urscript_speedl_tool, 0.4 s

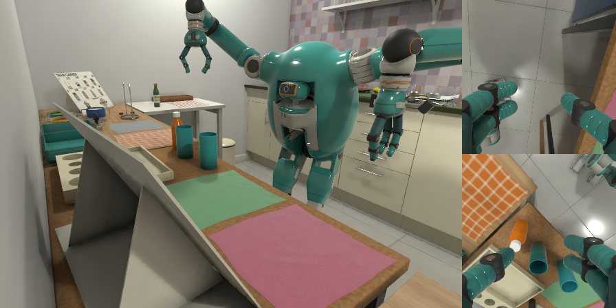R -142 27 1155, 0 99 -11, 100 -1 -9, 50, tips 0 -34 145, 12 33 146, -12 33 146. L 361 200 621, 0 100 1, -77 0 -63, 45, tips 0 31 145, 12 -30 147, -12 -30 147. Base. Camera 1138, 0 32 95, 100 -1 0

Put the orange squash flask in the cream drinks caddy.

speedl(in_tool([0.020, -0.102, 0.050, -0.09, -0.15, -0.11]), a=5) # right
rq_move(152) # right
set_thumb([0.000, 0.000, 0.000]) # right
set_index([0.000, 0.000, 0.000]) # right
set_middle([0.000, 0.000, 0.000]) # right
speedl(in_tool([0.000, 0.000, 0.000, 0.00, 0.00, 0.00]), a=5) # left
rq_move(164) # left
set_thumb([0.000, 0.000, 0.000]) # left
set_index([0.000, 0.000, 0.000]) # left
set_middle([0.000, 0.000, 0.000]) # left
set_base([0.000, 0.000, 0.000])
